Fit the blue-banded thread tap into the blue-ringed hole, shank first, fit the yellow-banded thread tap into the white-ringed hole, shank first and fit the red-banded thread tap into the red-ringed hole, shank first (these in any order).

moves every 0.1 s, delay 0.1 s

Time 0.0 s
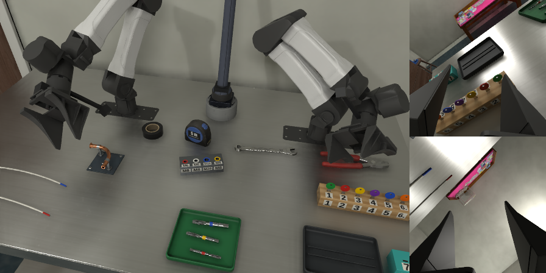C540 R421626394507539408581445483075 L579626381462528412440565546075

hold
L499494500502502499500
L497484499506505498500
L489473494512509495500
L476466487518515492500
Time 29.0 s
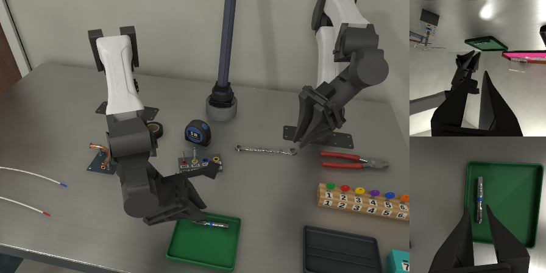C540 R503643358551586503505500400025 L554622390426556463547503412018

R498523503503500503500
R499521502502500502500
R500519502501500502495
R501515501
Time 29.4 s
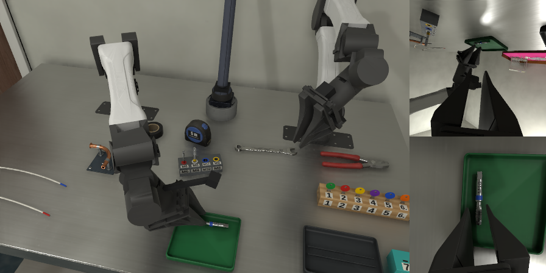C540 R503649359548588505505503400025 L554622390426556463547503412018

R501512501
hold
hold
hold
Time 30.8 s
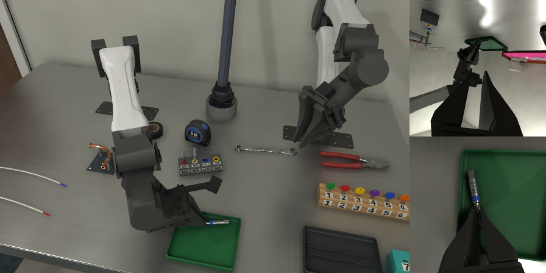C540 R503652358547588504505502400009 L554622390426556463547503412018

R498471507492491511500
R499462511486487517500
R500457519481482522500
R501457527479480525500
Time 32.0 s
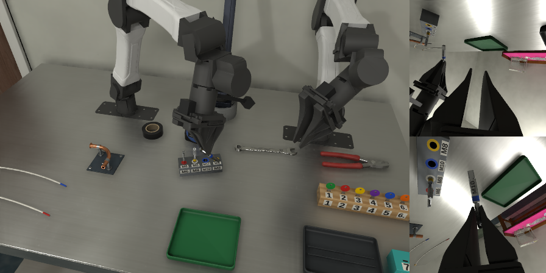C540 R504625390482588457570481431009 L554622390426556463547503412018

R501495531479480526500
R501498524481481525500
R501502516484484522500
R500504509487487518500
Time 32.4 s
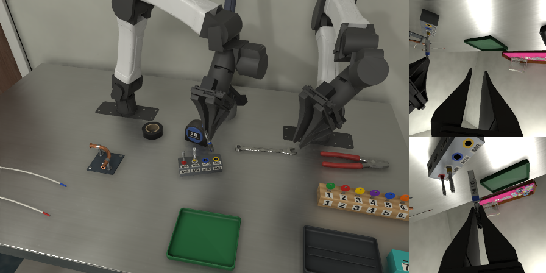C540 R505625400470568433588492453009 L554622390426556463547503412018

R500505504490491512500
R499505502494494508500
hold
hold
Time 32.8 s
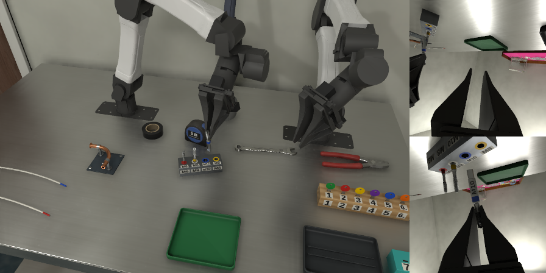C540 R505626402469557424593501463009 L554622390426556463547503412018

hold
R499502499493501501500
R497504499488502502500
R496507500486503503500
R496508499488503503500
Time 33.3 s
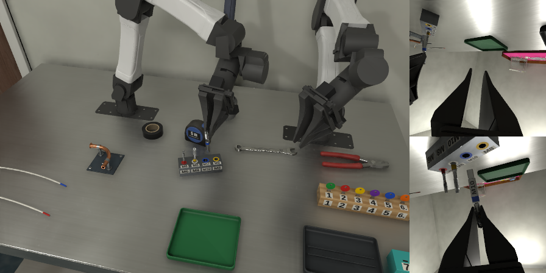C540 R504627402468552421592500462009 L554622390426556463547503412018

R497509499492502502500
R498508500
hold
hold
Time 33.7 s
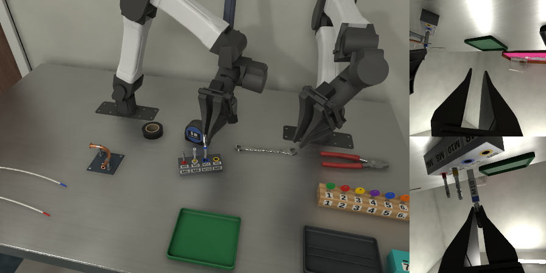C540 R503630402464543417591498460009 L554622390426556463547503412018

R500501499
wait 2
R500502499
R500503499
R501505500
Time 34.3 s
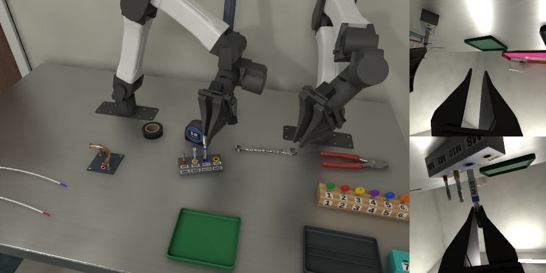C540 R503631402464543417591498459009 L554622390426556463547503412018

R500504499
R499504498498500500500
R498504497
R499504498
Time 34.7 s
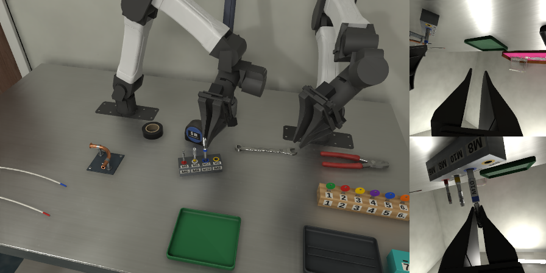C540 R503633402464543417591497459009 L554622390426556463547503412018

R499503498499500501500
hold
hold
R500504500497500502500
R501507502495500504500
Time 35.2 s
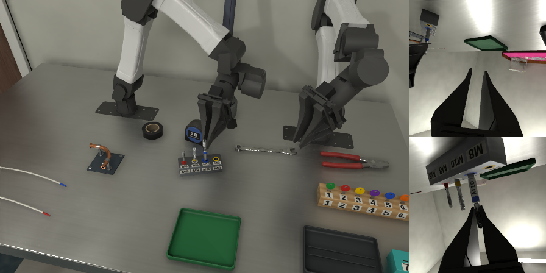C540 R503634402464543417591497459009 L554622390426556463547503412018

R500510501
R500510500496500503500
R500512500498500501500
R499511499
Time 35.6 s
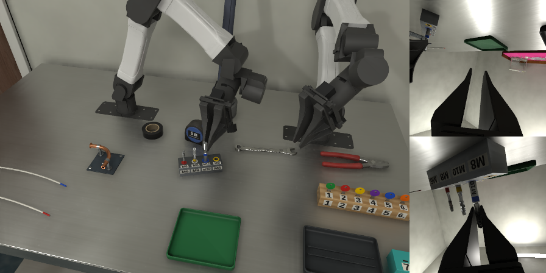C540 R503637402463539415591498460009 L554622390426556463547503412018

R499507499
hold
hold
R499503499499500501513
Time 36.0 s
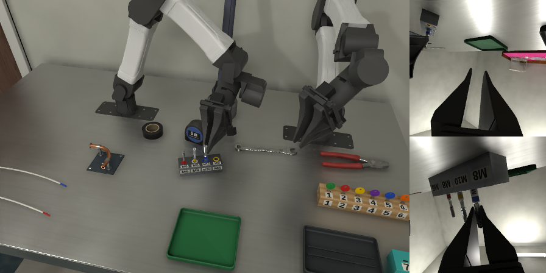C540 R503639403464538415592498460009 L554622390426556463547503412018

R499504499
hold
hold
hold
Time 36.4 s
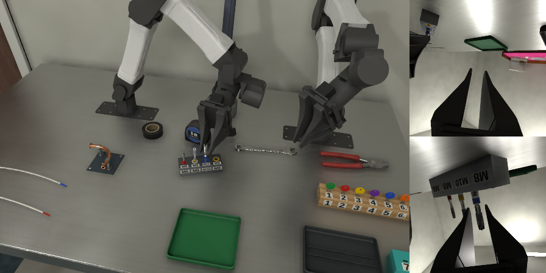C540 R503639402463538415592498460022 L554622390426556463547503412018

hold
R501492501500500500500
R502482504500500499500
R503469505
R504460507
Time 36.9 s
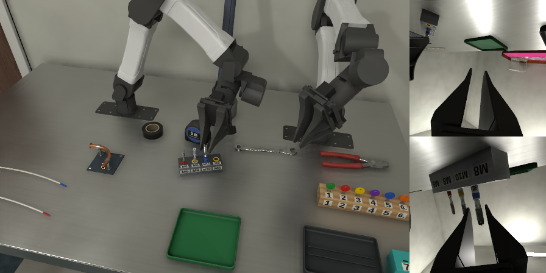C540 R503637403463538415592499460022 L554622390426556463547503412018

R504455507
R504456507
R502465506
R501475505
